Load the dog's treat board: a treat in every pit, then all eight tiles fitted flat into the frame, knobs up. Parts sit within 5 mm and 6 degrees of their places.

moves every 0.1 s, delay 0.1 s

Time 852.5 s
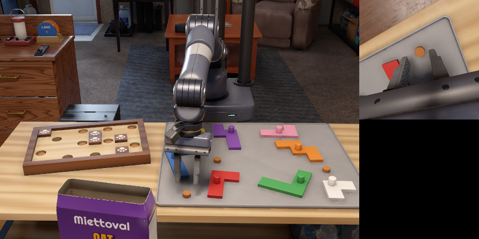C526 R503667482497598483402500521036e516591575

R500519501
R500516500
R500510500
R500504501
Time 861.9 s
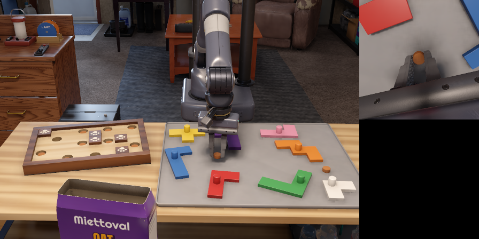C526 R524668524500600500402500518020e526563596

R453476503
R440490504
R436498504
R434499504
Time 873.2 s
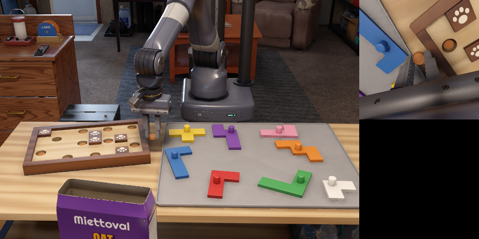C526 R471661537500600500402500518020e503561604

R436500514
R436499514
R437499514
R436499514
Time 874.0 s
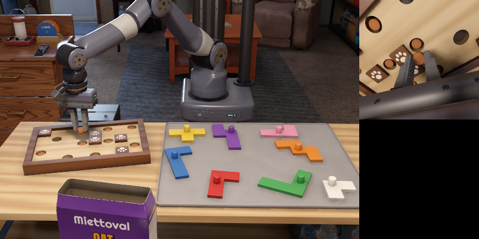C526 R415662549500600499402500518020e474578605

R457502509
R471504506
R484505504
R494503502
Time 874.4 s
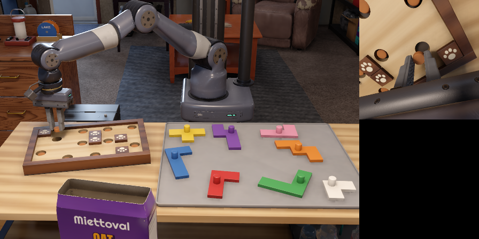C526 R401664551500600499402500518020e466587605

R499500501
hold
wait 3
R502499500
R503499500
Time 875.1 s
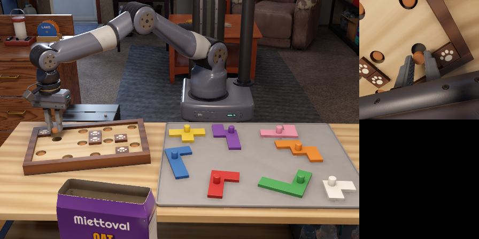C526 R401664552500600499402500518020e466588605

hold
hold
hold
R500506500
R499514500
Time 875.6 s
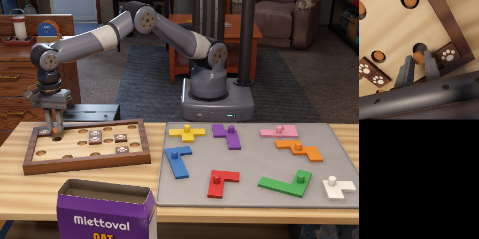C526 R401665551500600499402500518020e466588604

R500517500
R500514501
R501508501
R501503501500500500506
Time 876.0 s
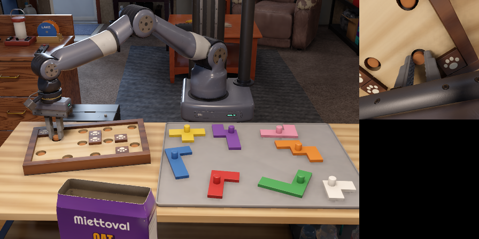C526 R401671551500600499402500518020e465590604

hold
hold
hold
hold
hold
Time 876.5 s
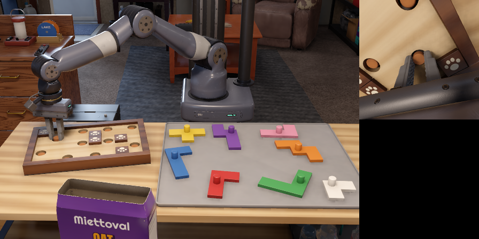C526 R401671551500600499402500518021e465590604

hold
hold
R501497500
R501490500
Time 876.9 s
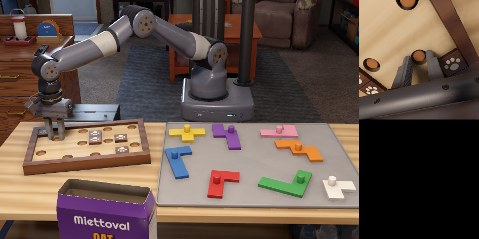C526 R401671551500600499402500518026e465590604

R504483500500500500510
R521480495500499500500
R540481489499498500500
R554487484498496500500
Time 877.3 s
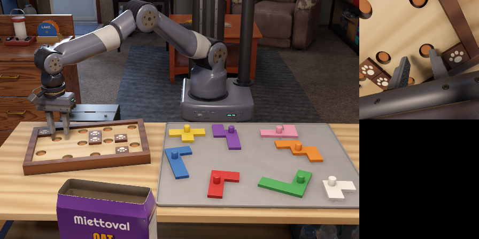C526 R410664548500600499401500517036e471582604

R559496483498495500500
R561499482498494500500
R562499482498493500500
R563499481498493500500
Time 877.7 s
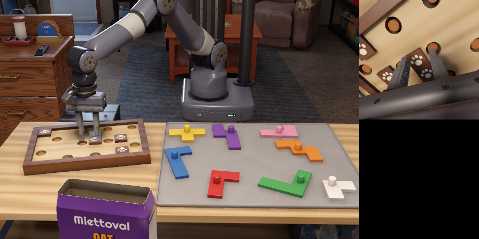C526 R436663540499600496400500508036e486570604

R562500481497494500500
R561500482497494500500
R561499482498493499500
R562499481498493499500
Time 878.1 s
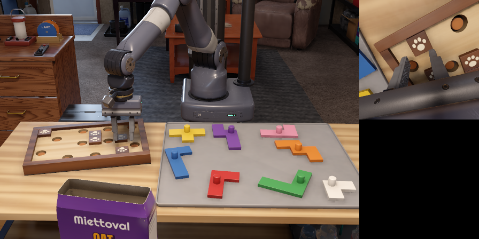C526 R463663532500600492400500498036e499563603

R562500481497494500500
R562499482497494500500
R561499482497493499500
R562499481497493499500
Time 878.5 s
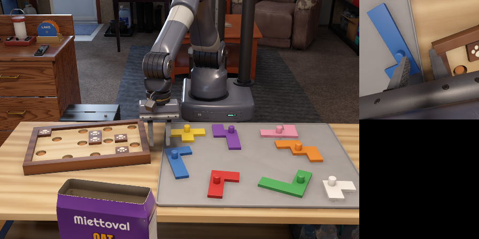C526 R491663523501599488401499488036e511561601

R562500482498494499500
R562500481498494499500
R560499481497493499500
R560499482497493499500
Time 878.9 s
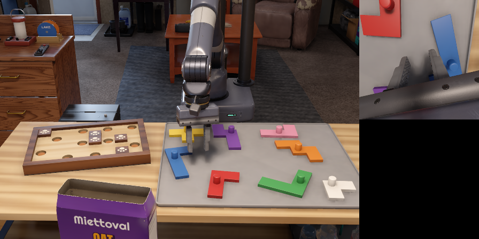C526 R518663515503599485402499478036e523562598

R561499482498494499500
R561499481498494499500
R560499482497493498500
R561499482497493498500
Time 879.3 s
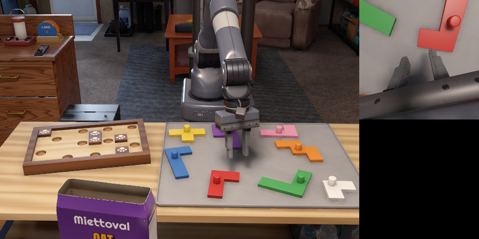C526 R546663506506598482405500469036e534566593

R560499481497494499500
R561499481497494499500
R561499482497494498500
R562499482498493498500
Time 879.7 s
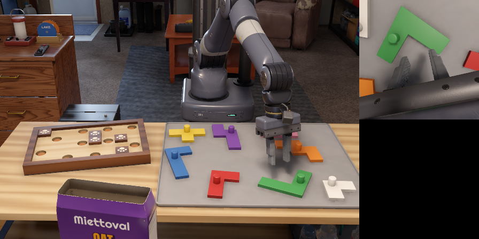C526 R573663498509597479408500460036e546575587

R559499482498493499500
R551500484498495499500
R541501488498497499500
R528503492
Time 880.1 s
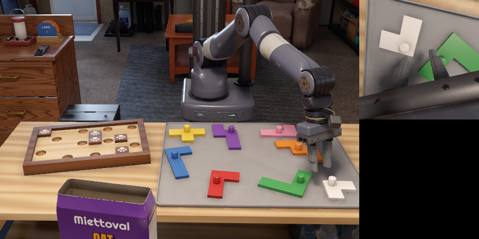C526 R596663491511597478412500453036e558588581

R515503496
R506501498
R501500500
hold
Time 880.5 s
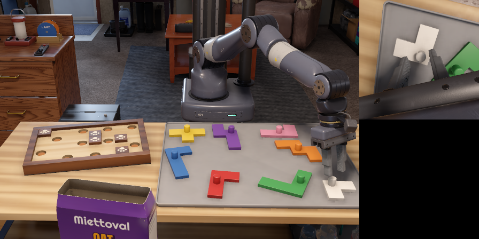C526 R601665490512597477412500453036e560593580

hold
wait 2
R498498501
R497498501
hold
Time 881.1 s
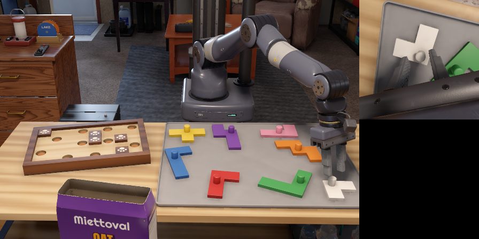C526 R600665490512597477412500453036e560592580

hold
hold
R499508501
R499516501
R499519501
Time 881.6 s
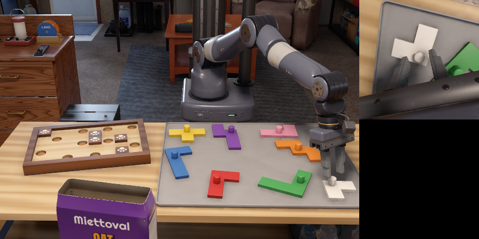C526 R600668490512597477412500453036e560593580

R499515501
R499508501
hold
hold
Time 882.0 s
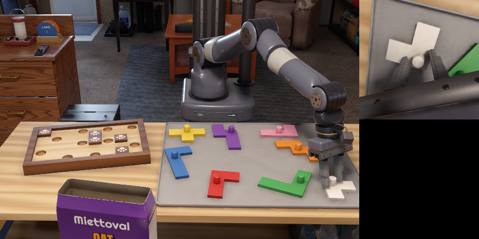C526 R600673490512597477412500453036e560595579

R500498501500500499464
hold
R499499501
hold
hold
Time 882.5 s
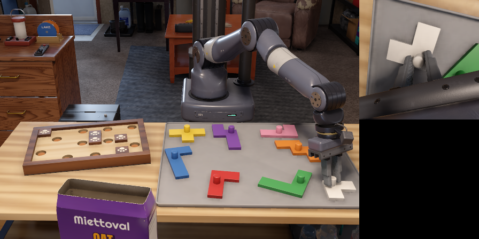C526 R600673490513597477412500453019e560595579

hold
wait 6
R499491502
R498481502
R492465503499501500500
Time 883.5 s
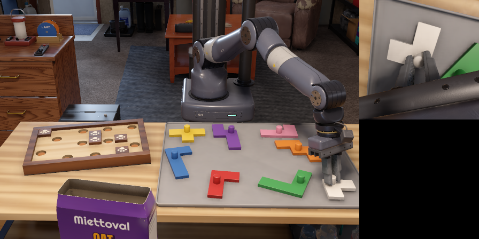C526 R600669490513597477412500453018e560593580

R481458506500505500500
R463467512500514500500
R446483517500522500500
R437493519500526500500
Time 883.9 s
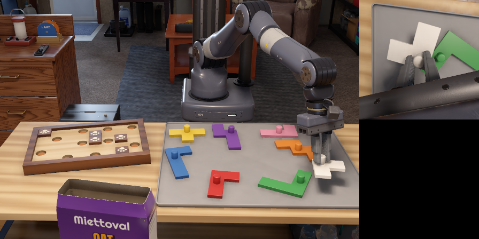C526 R585656494508596475404500471018e552578587

R436498519500527500500
R437500519500527501500
R437499520500527501500
R437498520500527500500
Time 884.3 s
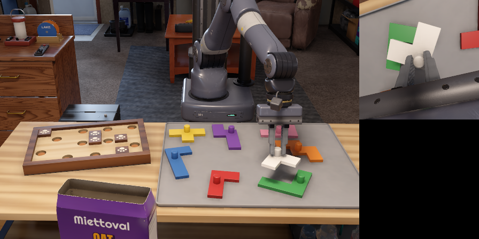C526 R557656502497596474401500512018e541566595

R438499520501527500500
R436499520501528500500
R438499520500527500500
R438499520500527501500
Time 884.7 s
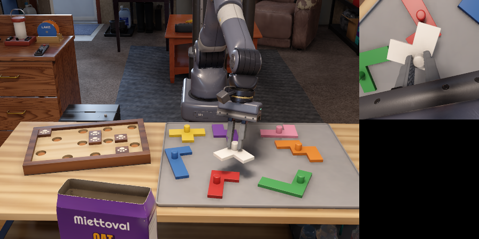C526 R530656510488597477414501551018e531560600

R438499521500527501500
R438499521500527500500
R437499521500528500500
R438499520500528500500
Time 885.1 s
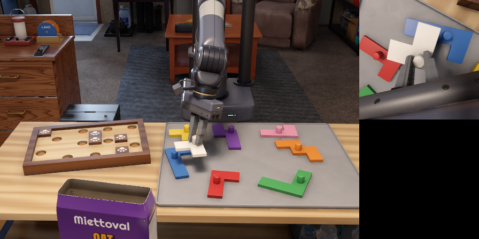C526 R502656519480597484442501582018e522558603

R439499520500527501500
R438499521500527501500
R439499521500527500500
R439499521500527500500
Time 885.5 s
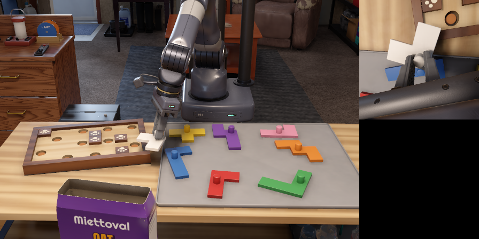C526 R475655528475597494480501598018e512559604

R439500521500527501500
R439499520500527501500
R440499520500527500500
R440499521500527500500
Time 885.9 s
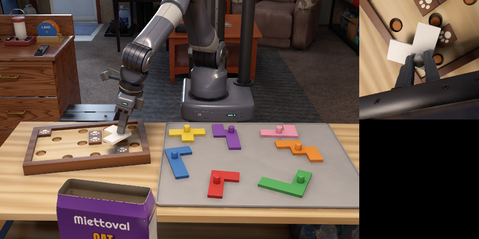C526 R448656536475597505522501598018e499564602

R441499520500526501500
R441499520500527501500
R440499521500527501500
R440499520500525501500
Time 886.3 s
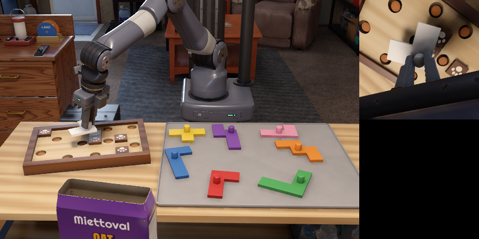C526 R422656545479597514559501581018e485573601

R444502519500521500500
R455510515500512500500
R468517510
R483517506500500501500
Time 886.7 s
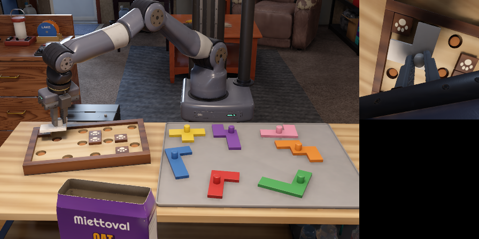C526 R401660552483597519574500567018e471587599

R495513502
R500506500
hold
R501499501
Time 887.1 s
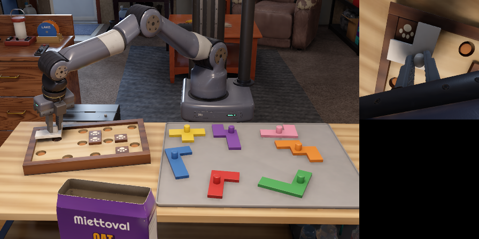C526 R400664552482597519574501567018e470589599

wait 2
R502501500
R502503499
R502504499
R501504500
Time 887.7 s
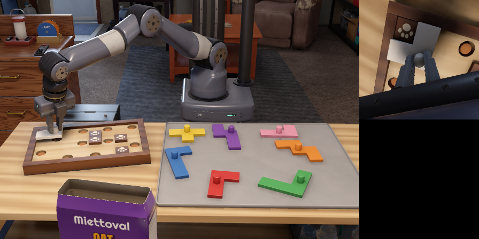C526 R400665552482597519574501567018e470589599

R501504501
R500505502
R499505502
R498503502
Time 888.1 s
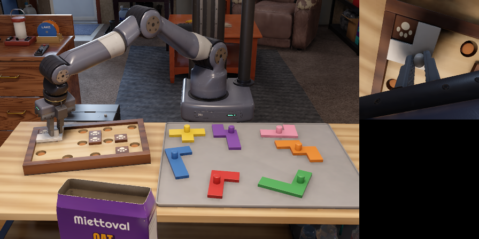C526 R400668552482597519574501567018e470590599

hold
hold
R500499501500500500500
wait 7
R500499501500500500510
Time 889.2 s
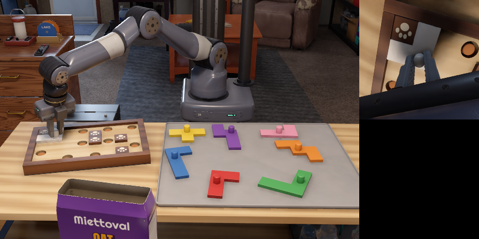C526 R400668552483597519574500567018e470590599

R500499501500500500509
hold
hold
R501498500
R500491501
